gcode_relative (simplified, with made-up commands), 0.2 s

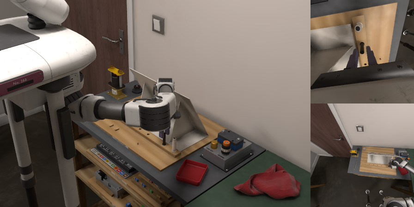R 611 -129 84, 0 0 -100, -100 -1 0, 25. Base. Camera -409 -1055 1018, 63 60 -50, 69 -72 0

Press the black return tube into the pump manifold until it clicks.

G91 G1 X-0.2 Y-0.1 Z-9.4
